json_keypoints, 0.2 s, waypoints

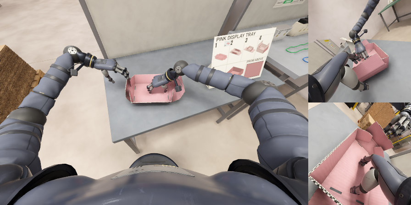R 551 -34 17, 15 2 -99, 0 100 2, 80, tips 15 -2 124, 22 93 126, 6 93 125, -10 41 65, -21 39 58. L 555 180 127, 1 -37 -93, -1 93 -37, 80, tips 15 0 125, 24 -95 125, 6 -93 125, -9 -40 66, -21 -39 60. Base. Camera 117 -2 552, 55 -1 -84, -2 -100 0
{"right": {"points": [532.8, -36.5, 135.8, 551.2, -84.0, 16.1, 550.9, 16.2, 18.2], "thumb": [14.8, -2.0, 124.0], "index": [22.0, 93.1, 125.7], "middle": [6.4, 93.2, 125.3], "ring": [-9.7, 40.6, 64.9], "little": [-21.3, 38.8, 58.4]}, "left": {"points": [554.3, 224.5, 238.4, 554.9, 225.8, 108.4, 555.9, 133.4, 145.7], "thumb": [14.8, 0.3, 124.7], "index": [23.5, -95.4, 124.9], "middle": [6.4, -93.1, 125.2], "ring": [-9.5, -40.0, 66.4], "little": [-21.4, -39.1, 59.5]}, "base": [0.0, 0.0, 0.000]}

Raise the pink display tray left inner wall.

{"right": {"points": [537.9, -33.6, 146.7, 555.2, -82.9, 27.3, 555.0, 18.7, 28.6], "thumb": [14.8, -2.1, 125.0], "index": [23.6, 94.4, 126.0], "middle": [6.4, 95.0, 125.3], "ring": [-9.7, 40.7, 65.3], "little": [-21.3, 38.8, 59.4]}, "left": {"points": [557.0, 206.2, 253.8, 556.5, 213.1, 124.1, 557.8, 119.5, 157.1], "thumb": [14.8, -0.3, 124.7], "index": [23.6, -94.8, 125.0], "middle": [6.6, -94.0, 124.9], "ring": [-9.5, -40.0, 66.5], "little": [-21.4, -39.2, 59.6]}}
